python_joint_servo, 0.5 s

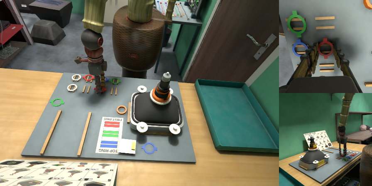R joints 15 24 40 94 1 23 -113, 521 -130 806, -1 1 -100, 99 13 -1, 42. Torso joints 253. Base. Camera 1040 96 1400, -66 -1 -75, -13 99 10
arm.servo_j([0.264, 0.414, 0.694, 1.640, 0.016, 0.398, -1.979])
arm.gripper.move(0.042)
torso.move(0.253)
base.move(0.000, 0.000, 0.000)

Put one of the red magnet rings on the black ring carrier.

arm.servo_j([0.186, 0.293, 0.639, 1.696, 0.010, 0.515, -1.917])
arm.gripper.move(0.034)
